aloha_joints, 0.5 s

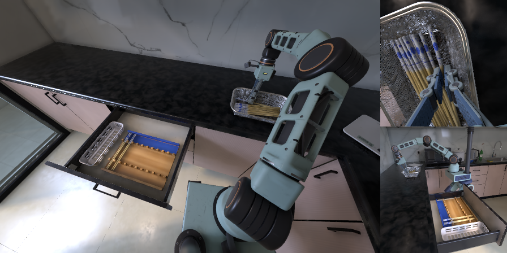R joints 27 53 32 59 -23 91 -80, 573 -119 860, -29 4 -96, 95 -15 -29, 6. Torso joints 222. Base. Camera -8 145 1349, 58 8 -81, 14 -99 0
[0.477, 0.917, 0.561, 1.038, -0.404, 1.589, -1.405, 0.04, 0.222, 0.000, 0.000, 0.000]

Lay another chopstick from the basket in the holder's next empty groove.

[0.491, 0.861, 0.564, 0.915, -0.400, 1.675, -1.467, 0.00, 0.223, 0.000, 0.000, 0.000]
